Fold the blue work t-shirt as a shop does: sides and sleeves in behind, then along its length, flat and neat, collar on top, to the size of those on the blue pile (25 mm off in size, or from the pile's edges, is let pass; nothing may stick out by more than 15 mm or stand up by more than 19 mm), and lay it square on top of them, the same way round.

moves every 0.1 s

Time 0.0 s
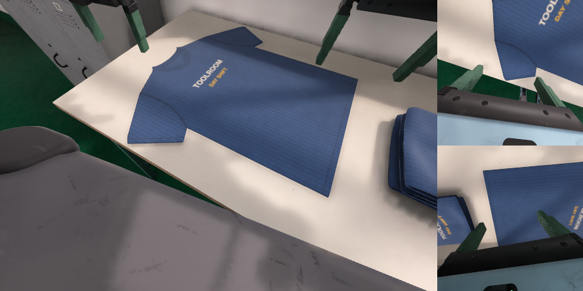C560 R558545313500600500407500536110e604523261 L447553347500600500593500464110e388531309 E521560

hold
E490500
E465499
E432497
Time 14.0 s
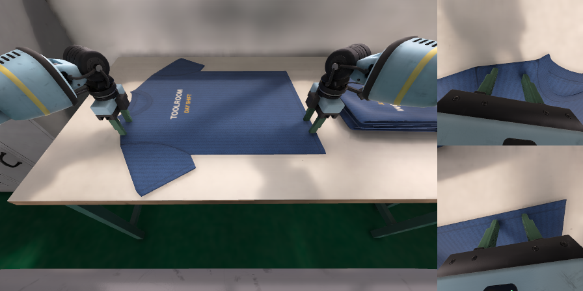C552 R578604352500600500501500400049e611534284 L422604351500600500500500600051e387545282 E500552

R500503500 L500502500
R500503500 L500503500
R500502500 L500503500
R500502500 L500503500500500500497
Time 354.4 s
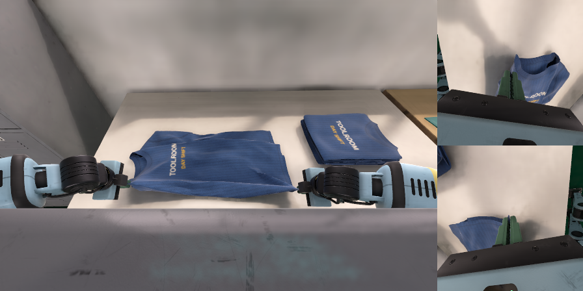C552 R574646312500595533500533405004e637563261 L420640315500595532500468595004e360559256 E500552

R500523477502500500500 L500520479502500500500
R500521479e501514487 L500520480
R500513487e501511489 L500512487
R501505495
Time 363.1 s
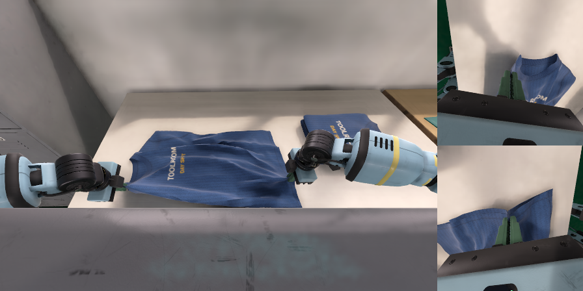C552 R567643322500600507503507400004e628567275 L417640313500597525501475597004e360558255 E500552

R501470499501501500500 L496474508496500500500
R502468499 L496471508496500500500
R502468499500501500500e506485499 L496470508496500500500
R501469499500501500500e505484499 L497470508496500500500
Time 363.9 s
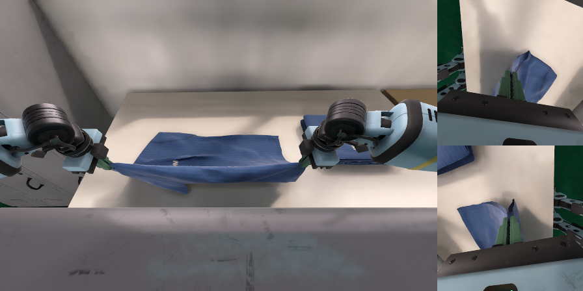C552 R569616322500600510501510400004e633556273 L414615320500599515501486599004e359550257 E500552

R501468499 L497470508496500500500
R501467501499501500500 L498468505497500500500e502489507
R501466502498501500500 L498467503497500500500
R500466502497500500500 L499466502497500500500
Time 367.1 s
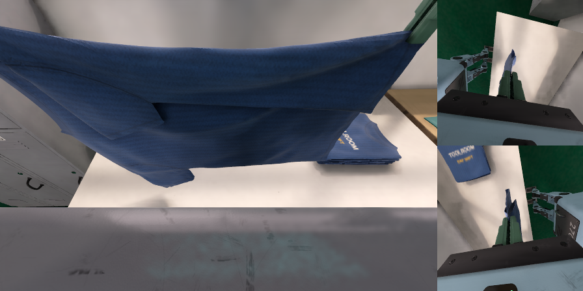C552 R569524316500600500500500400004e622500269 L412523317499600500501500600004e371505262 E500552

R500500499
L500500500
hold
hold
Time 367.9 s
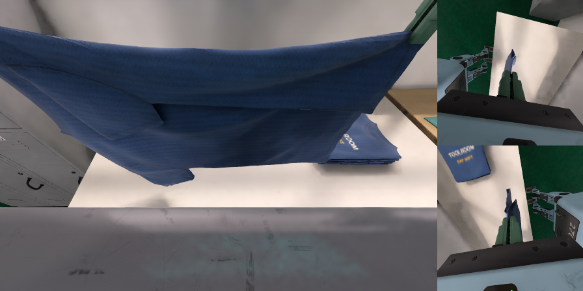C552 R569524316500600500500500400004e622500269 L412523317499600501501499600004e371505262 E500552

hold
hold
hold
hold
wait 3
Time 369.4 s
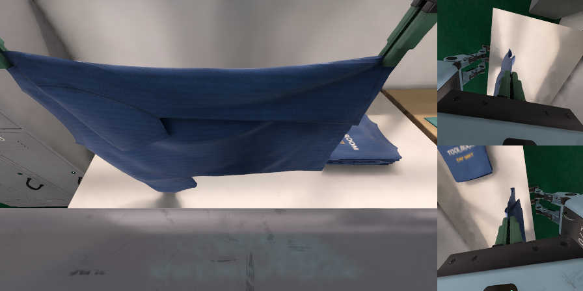C552 R570535321500600501500501400004e624504270 L412535322500600501501499600004e369509262 E500552

R500516521 L500515521502500500500
R500513520502500500500 L500513520
R500515520502500500500 L500515520502500500500
R500516522e494502509 L500516521
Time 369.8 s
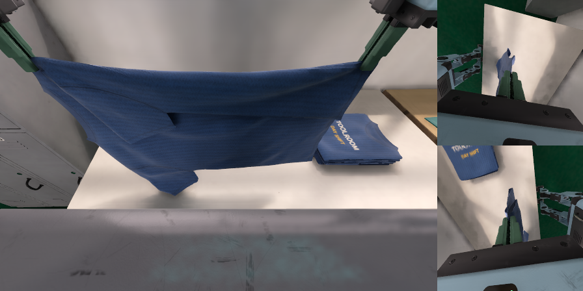C552 R570541330500600503500503400004e623506274 L412542331500600504501496600004e371510266 E500552

R500516522502500500500 L500516522501500500500
R501515522 L500516521502500500500
R501517521502500500500 L500517521
R500516521 L500516521502500500500
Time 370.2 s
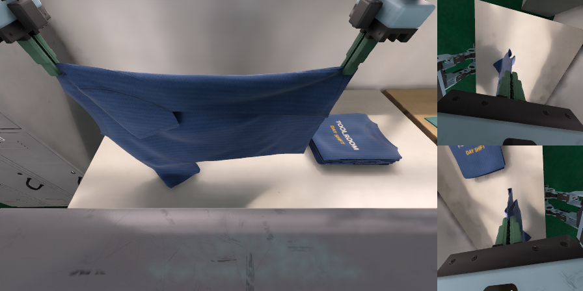C552 R570549340500600506500506400004e620508279 L412549340500600505501495600004e373512271 E500552

R500517521503501500500 L500517521503500500500
R500518521503501500500 L500517521503500500500
R500517521503500499500 L500517521503500500500
R500517522503500500500 L500517522
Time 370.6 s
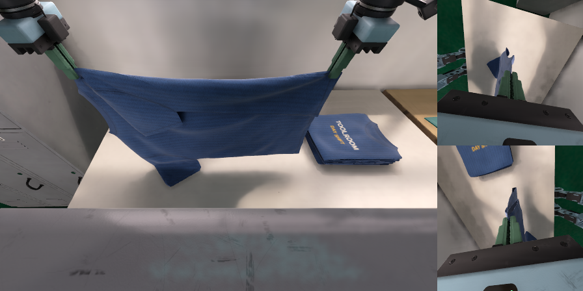C552 R570556349500600510500510400004e618511283 L412556350500600509500491600004e375514276 E500552

R500517522503500500500 L499517522502500500500
R501517521 L500517521503500500500
R501517521502500500500 L500517521503500500500
R500517521503500500500 L500517521503500500500e508503511
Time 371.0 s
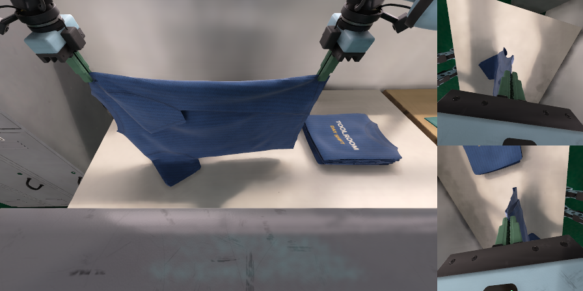C552 R570564359500599512500512401004e615515288 L412564359500599513501487599004e378517281 E500552

R500516521504500500500 L500516521503500500500
R500514521504500500500e492504508 L500514521503500500500
R500512521503501500500 L500513521503500500500
R500513521503501500500 L499513521504500500500
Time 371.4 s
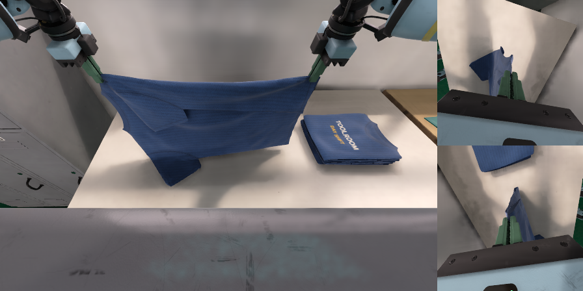C552 R570570368500599517500517401004e611517292 L412570368500599517500483599004e382519286 E500552

R501515521503500500500 L499515521503500500500
R500513521504500500500 L500513521503500500500
R500512521504500500500 L500513520504500500500
R500514520504500500500 L500513520504500500500
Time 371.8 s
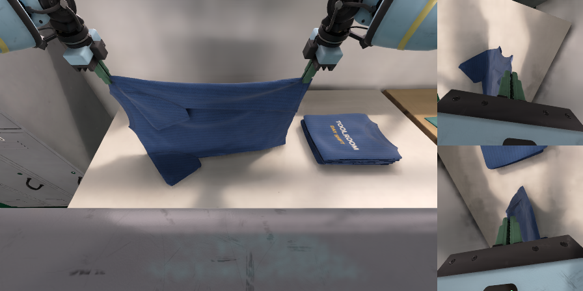C552 R570576377500598521500521402004e607521296 L412577377500598521500479598004e386522291 E500552

R501513520504500500500 L500514521503500500500
R501513521503500500500 L500513522503500500500
R501513522503500500500 L500513521504500500500
R500514521504500499500 L499514521504500500500
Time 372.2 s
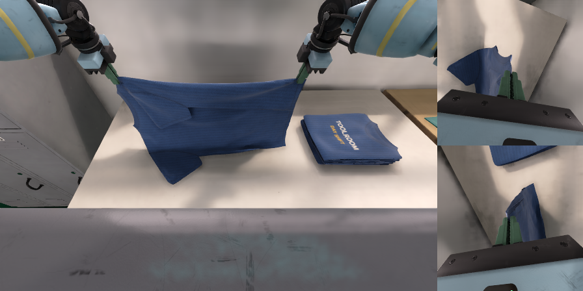C552 R571582386500597526500526403004e602526300 L412582386501597526500474597004e392527296 E500552

R500514520504500499500 L499514521504500500500
R500512519503501500500 L500513519
R500508512 L500507512502500501500
L500502504
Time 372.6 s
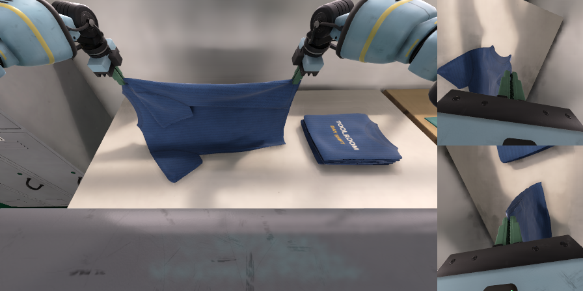C552 R570587392500596528499528404004e596530303 L412587392501596528501472596004e398531300 E500552

hold
R500499499501500500500
hold
R501500501
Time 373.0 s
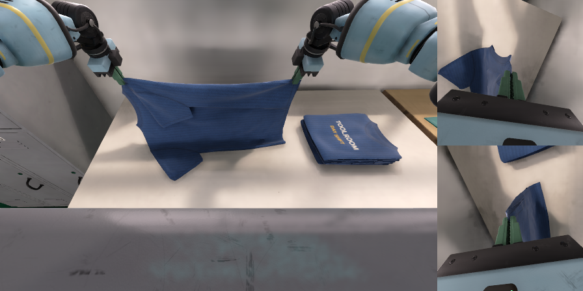C552 R570587392500596529499529404004e597530304 L412587393500596529501471596004e398531301 E500552

hold
hold
hold
hold
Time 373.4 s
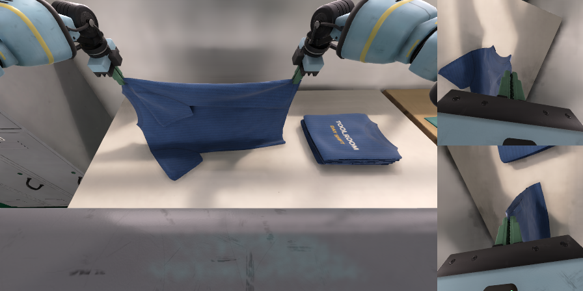C552 R570587392500596529500529404004e597530304 L412587392500596529501471596004e398531300 E500552

R499500501
hold
R500500500
L500500500501500500500
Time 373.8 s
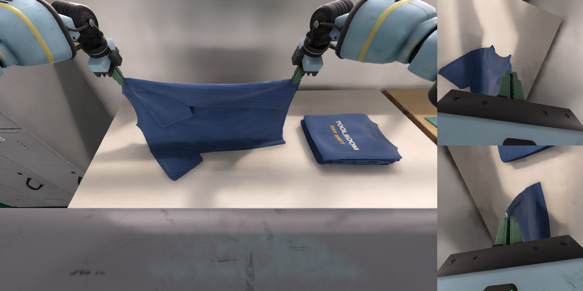C552 R570587392500596529500529404004e596530304 L412587392500596529501471596004e398531300 E500552

hold
hold
hold
hold
hold
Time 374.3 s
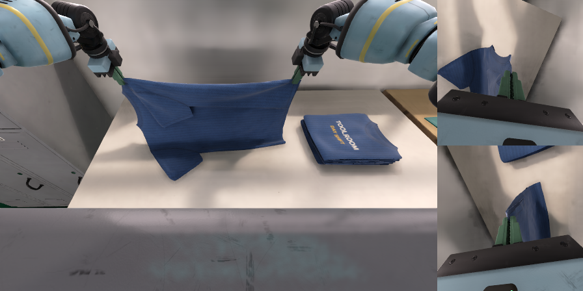C552 R570587392500596529500529404004e596530304 L412587392500596529501471596004e397531300 E500552

hold
hold
hold
L500500502
R500502503502500500500 L500500509503499500500
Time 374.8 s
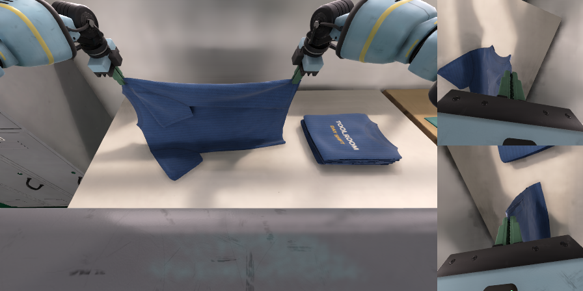C552 R570587393500596529500529404004e596530304 L412587393500595530500470595004e397531300 E500552

R500505506504500500500 L500500515506499500500
R501508507504500499500 L500500519507500500500
R501507508504500500500 L500499519507500500500
R500506508505500500500 L499500519507500500500
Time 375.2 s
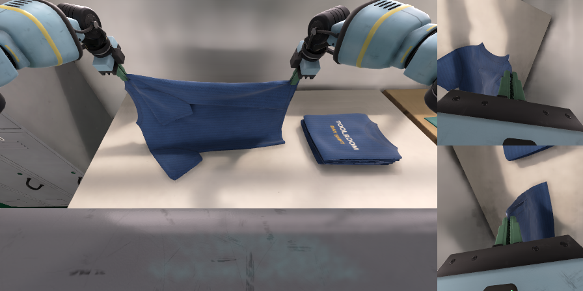C552 R570590396500594535500535406004e596531304 L412587401500592539500461592004e401533303 E500552

R500507507504500500500 L500501518506500500500
R501509508503500500500 L500507509504500500500
R501510509503500500500 L500514500
R500510509503500500500 L498518496
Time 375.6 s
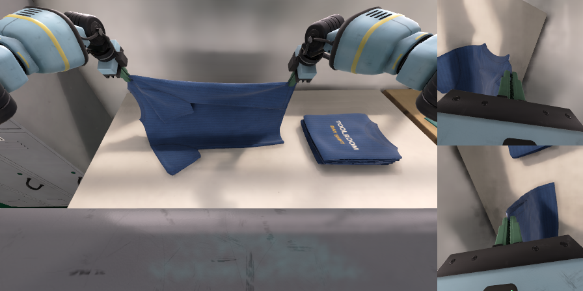C552 R571593399500592539500539408004e595534305 L412590404500590543500457590004e403536304 E500552

R499509508503500499500 L500517496
R500506506 L500511497
R501502502501500500500
R501500500
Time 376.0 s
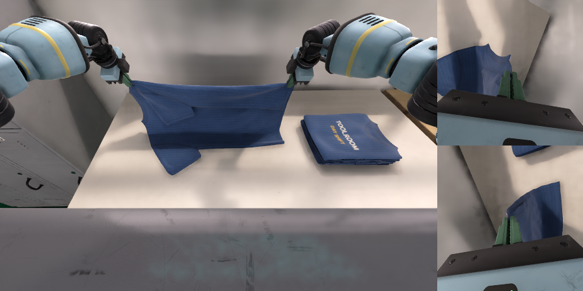C552 R571596401500591541500541409004e594536306 L412595403500590543500457590004e401537303 E500552

hold
hold
hold
R500500501 L500500501
L500500501
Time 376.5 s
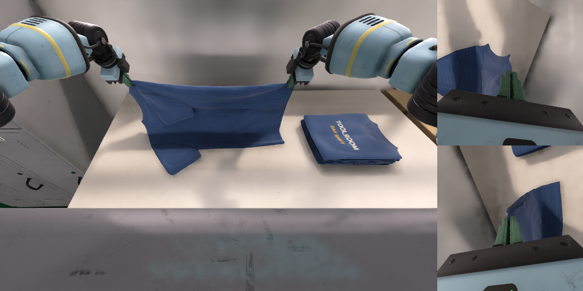C552 R571596401500591541500541409004e594536306 L412595403500590543500457590004e401537303 E500552

hold
L499500501
R500500500
hold
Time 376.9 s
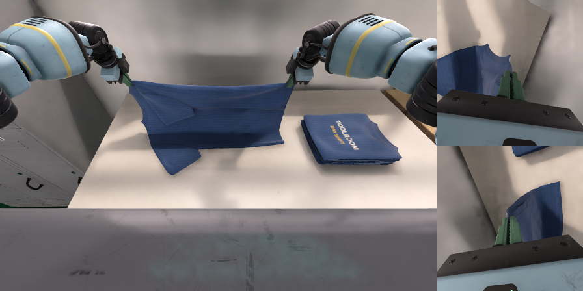C552 R570596401500591541500541409004e594536306 L412595403500590543500457590004e401538303 E500552

hold
hold
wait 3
R500506492498500500500 L500507489498500501500
R500513485497500500500 L500514478496500501500
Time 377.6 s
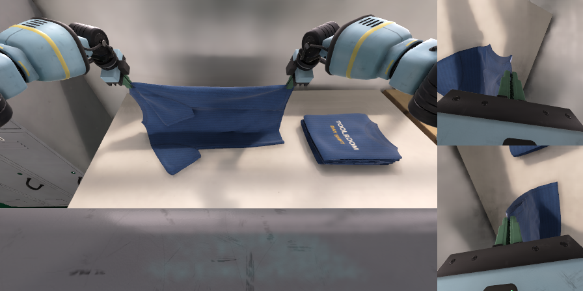C552 R570598399500592539500539408004e594536305 L412597400500591541500459591004e400537302 E500552

R500516481496500500500 L500517473495500500500
R500515481496500500500 L500516474495500500500e483496490
R500515482496500500500 L500516474495500500500
R500516482496500501500 L501517475495500500500
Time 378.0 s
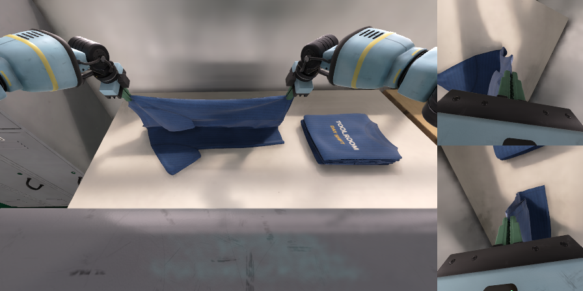C552 R570604392500594535500535406004e600537303 L412603390499594535500465594004e392536298 E500552

R500516482497500501500 L500516478496500500500
R500516483497500500500e508499496 L500516480497500500500
R500515484 L500515482498500500500
R500514484498501500500 L499515483498500500500
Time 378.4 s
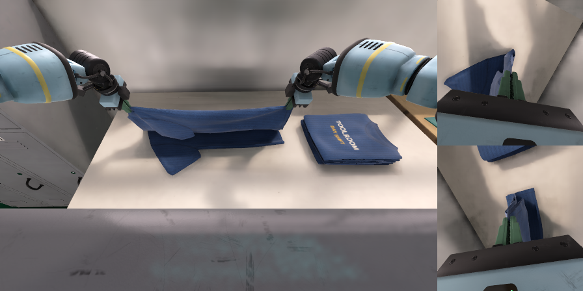C552 R570611384500595531500531405004e604537301 L412611380499595530500470595004e387537294 E500552

R501515483497500500500 L500515482497500500500
R500516483497500500500 L500515482
R500516484498500500500 L500515482498500500500
R500515484498500500500 L500515482497500500500
